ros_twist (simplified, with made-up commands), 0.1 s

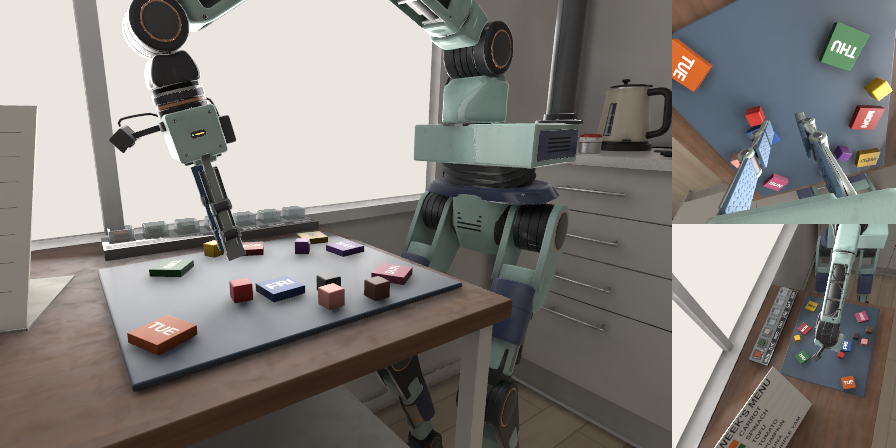R 601 -45 80, -24 6 -97, -25 -97 0, 38. Base. Camera 868 475 235, -66 -72 -23, -74 68 0

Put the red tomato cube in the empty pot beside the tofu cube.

twist: {linear: {x: 0.029, y: 0.144, z: -0.015}, angular: {x: 0.01, y: 0.01, z: -0.04}}
gripper: {position: 0.038}
cmd_vel: {linear: {x: 0.000, y: 0.000}, angular: {z: 0.00}}
